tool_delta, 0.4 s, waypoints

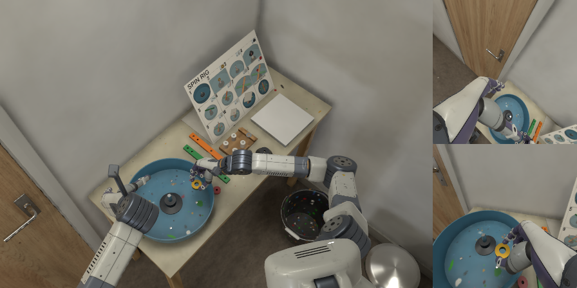R -70 1331 650, -40 84 -36, -66 0 75, 18, tips 15 23 124, 15 67 125, 7 45 63, -10 42 56, -22 42 51. L -234 978 469, 17 63 76, 89 -42 15, 96, tips 15 12 123, 21 -106 124, 4 -106 125, -13 -107 122, -28 -104 102. Camera 1470, 0 85 52, 100 0 0

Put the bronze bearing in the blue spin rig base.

R564544548506500490485t501516496i503483495m500500500r500501499l501499500 L500500500500500500500
